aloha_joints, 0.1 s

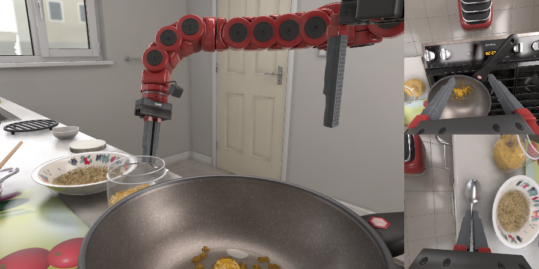R joints 76 28 -15 2 20 -29 48, 560 -584 941, 32 23 -92, 95 -13 30, 5. L joints -80 37 31 3 -19 -37 11, 585 -105 1107, 0 0 -100, 0 100 0, 80. Torso joints 741. Camera 925 0 1176, -65 -71 -26, -73 68 -1
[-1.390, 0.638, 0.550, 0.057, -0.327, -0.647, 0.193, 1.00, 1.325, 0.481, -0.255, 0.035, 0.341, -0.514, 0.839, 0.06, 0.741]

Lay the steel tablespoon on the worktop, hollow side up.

[-1.389, 0.638, 0.549, 0.057, -0.327, -0.647, 0.194, 1.00, 1.302, 0.479, -0.241, 0.031, 0.339, -0.506, 0.825, 0.00, 0.741]
